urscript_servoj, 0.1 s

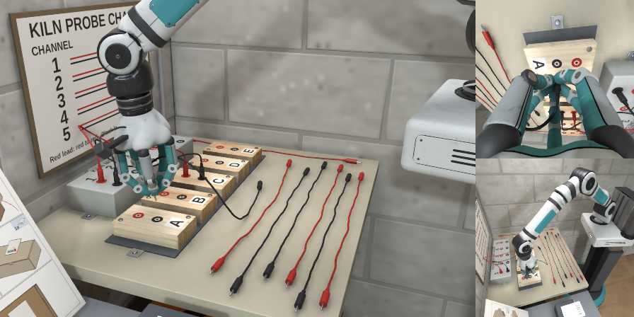R joints -31 49 82 -4 56 83, 576 299 103, -7 -11 -99, 66 -75 4, 6, tips 0 -11 145, 13 -7 144, 5 12 145, -6 7 144, -8 -3 143. Torso joints 767. Base. Camera 34 858 468, 50 -78 -38, -84 -54 0
servoj([-0.5483, 0.8498, 1.4289, -0.0681, 0.9826, 1.4405])
rq_move(245)
set_thumb([0.000, -0.011, 0.145])
set_index([0.013, -0.007, 0.144])
set_middle([0.005, 0.012, 0.145])
set_ring([-0.006, 0.007, 0.144])
set_little([-0.008, -0.003, 0.143])
set_torso([0.767])
set_base([0.000, 0.000, 0.0000])

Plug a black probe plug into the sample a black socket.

servoj([-0.5489, 0.8784, 1.4270, -0.0695, 0.9518, 1.4417])
rq_move(255)
set_thumb([0.000, -0.002, 0.140])
set_index([0.001, -0.001, 0.136])
set_middle([-0.002, -0.002, 0.136])
set_ring([0.002, -0.003, 0.136])
set_little([0.003, 0.001, 0.136])
set_base([0.000, 0.000, -0.0002])
